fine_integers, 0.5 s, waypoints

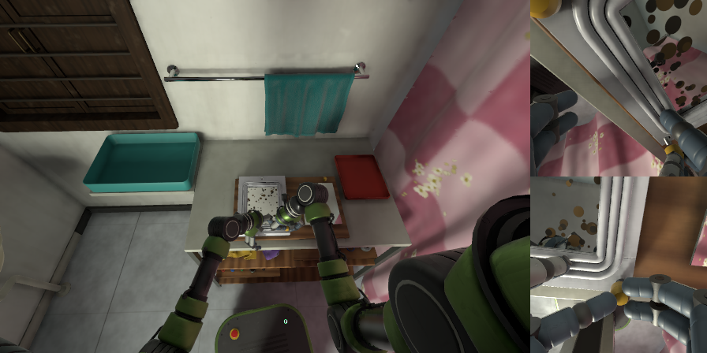R 421 -164 841, 0 -3 -100, 4 -100 3, 5, tips 0 -10 128, 12 12 131, -12 12 131. L 418 -73 828, -6 -33 -94, 64 -74 22, 79, tips 0 49 146, 12 -47 147, -12 -47 147. Base. Head -11 54. Camera 99 -13 1663, 57 -12 -81, -20 -98 0
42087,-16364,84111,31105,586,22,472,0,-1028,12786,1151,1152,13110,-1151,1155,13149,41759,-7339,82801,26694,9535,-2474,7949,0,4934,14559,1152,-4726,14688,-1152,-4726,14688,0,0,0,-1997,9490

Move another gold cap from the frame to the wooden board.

43056,-17156,86234,31103,447,18,0,0,-335,12595,1151,145,12408,-1151,57,12352,41551,-7208,81253,27200,9888,-2921,7606,0,4598,14710,1151,-4761,14688,-1152,-4761,14688,-4,-1,0,-2002,9494
